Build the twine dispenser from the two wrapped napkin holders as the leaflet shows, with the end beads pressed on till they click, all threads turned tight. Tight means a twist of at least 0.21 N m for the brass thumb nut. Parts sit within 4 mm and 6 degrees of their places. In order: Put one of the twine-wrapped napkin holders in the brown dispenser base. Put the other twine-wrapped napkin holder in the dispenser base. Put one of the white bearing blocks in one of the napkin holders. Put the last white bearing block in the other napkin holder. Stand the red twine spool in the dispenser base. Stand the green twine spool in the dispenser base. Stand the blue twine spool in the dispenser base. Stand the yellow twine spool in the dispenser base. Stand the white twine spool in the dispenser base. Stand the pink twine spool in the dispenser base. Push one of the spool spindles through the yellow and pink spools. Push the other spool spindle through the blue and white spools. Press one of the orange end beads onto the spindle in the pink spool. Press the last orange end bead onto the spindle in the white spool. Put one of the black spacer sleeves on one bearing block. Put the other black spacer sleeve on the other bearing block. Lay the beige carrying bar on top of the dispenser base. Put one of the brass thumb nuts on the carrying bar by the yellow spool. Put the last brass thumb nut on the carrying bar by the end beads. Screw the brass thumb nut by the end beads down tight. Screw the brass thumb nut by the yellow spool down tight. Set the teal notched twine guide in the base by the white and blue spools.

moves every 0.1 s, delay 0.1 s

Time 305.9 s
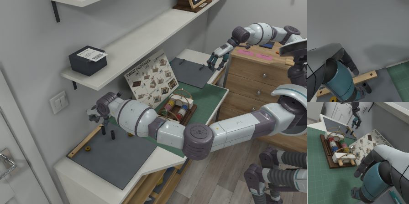C539 R599703592484598494407482469028t521534653i530582655m506582654e733675652 L424729495507599515592499460021t521471653i522413655m509446593e540679413

L499500501
R500500500 L499500501
hold
R500501501
hold
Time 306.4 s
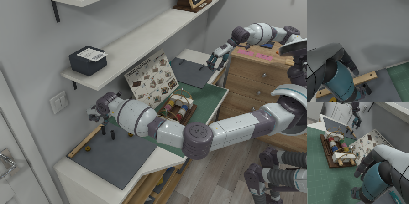C539 R599703593484598494407482469028t521534653i530582655m506582654e733675652 L424729496507599515592499460021t521471653i522413655m509446593e539679414

hold
L500516501
L501531502
L501536503
L501525502
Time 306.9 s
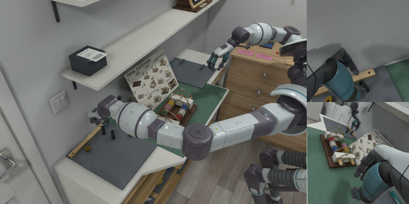C539 R599703593484598494407482469028t521534653i530582655m506582654e733675652 L424737496507599515592499460021t521471653i522413655m509446593e539681414

L501513501
hold
hold
Lt500498500i500502500
Lt500495500i501505500
